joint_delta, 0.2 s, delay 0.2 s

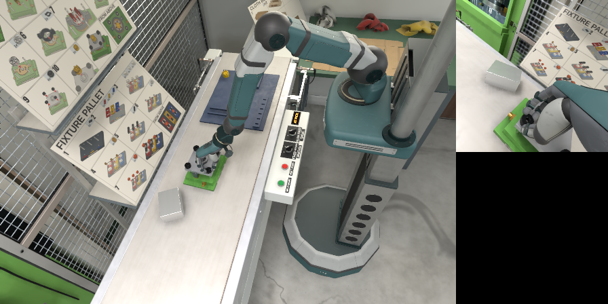R joints -26 53 110 -22 21, 552 273 98, -3 22 -97, 99 17 1, 15, tips 12 31 124, 26 60 125, 3 62 124. Torso joints 866. Base. Camera 158 843 1077, 28 -54 -79, -94 -31 -12

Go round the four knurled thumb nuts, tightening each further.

R501501497506501507t500495500i500505500m500505500 B500500500
